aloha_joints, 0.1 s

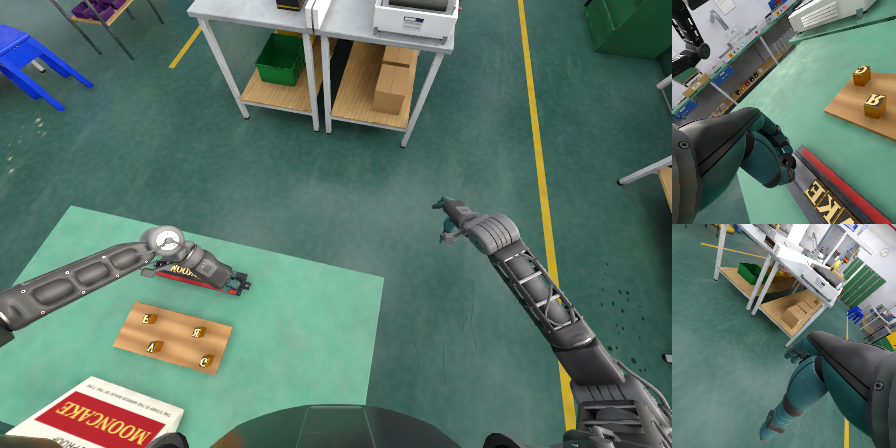R joints -4 50 -13 117 29 -63 33, 479 -330 900, 0 0 -100, 100 0 0, 96, tips 15 -12 123, 21 106 124, 4 106 125, -13 107 122. L joints 65 79 -102 109 -67 62 72, 301 332 861, 0 0 -100, 54 84 0, 20, tips 13 -27 125, 24 -61 126, 6 -64 125, -10 -43 56. Torso joints 427. Camera 216 0 1565, 36 0 -93, 0 -100 0
[1.127, 1.379, -1.782, 1.911, -1.165, 1.083, 1.255, 0.21, 0.013, -0.027, 0.125, 0.024, -0.061, 0.126, 0.006, -0.064, 0.125, -0.010, -0.043, 0.056, -0.068, 0.880, -0.222, 2.050, 0.498, -1.094, 0.569, 1.00, 0.015, -0.012, 0.123, 0.021, 0.106, 0.124, 0.004, 0.106, 0.125, -0.013, 0.107, 0.122, 0.427]

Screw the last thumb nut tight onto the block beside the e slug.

[1.123, 1.366, -1.783, 1.889, -1.149, 1.107, 1.254, 0.05, 0.015, -0.041, 0.121, 0.022, -0.052, 0.123, 0.006, -0.057, 0.123, -0.010, -0.043, 0.056, -0.069, 0.880, -0.222, 2.050, 0.497, -1.094, 0.569, 1.00, 0.015, -0.012, 0.123, 0.021, 0.106, 0.124, 0.004, 0.106, 0.125, -0.013, 0.107, 0.122, 0.427]
